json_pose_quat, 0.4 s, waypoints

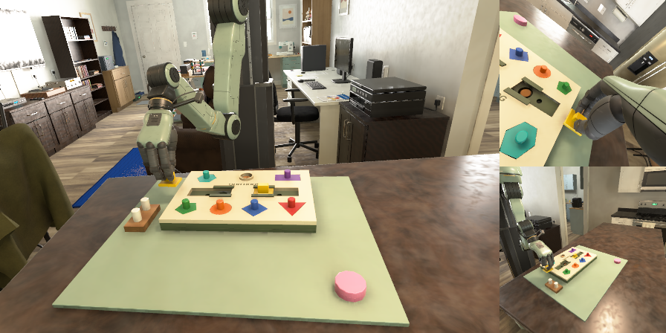R 537 -117 98, 0 0 -100, 100 0 0, 11, tips 20 40 148, 30 70 150, 9 69 150, -13 50 70. Base. Camera 1224 211 426, -90 -14 -41, -12 99 -7
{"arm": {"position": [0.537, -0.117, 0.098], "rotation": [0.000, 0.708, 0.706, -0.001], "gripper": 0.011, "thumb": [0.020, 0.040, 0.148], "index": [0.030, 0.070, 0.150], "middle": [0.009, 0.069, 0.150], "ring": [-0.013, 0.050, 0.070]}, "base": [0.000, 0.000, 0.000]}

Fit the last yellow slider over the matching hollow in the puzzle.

{"arm": {"position": [0.546, -0.041, 0.092], "rotation": [0.001, 0.714, 0.701, -0.002], "gripper": 0.000, "thumb": [0.021, 0.055, 0.144], "index": [0.030, 0.063, 0.148], "middle": [0.008, 0.062, 0.146], "ring": [-0.013, 0.050, 0.068]}}
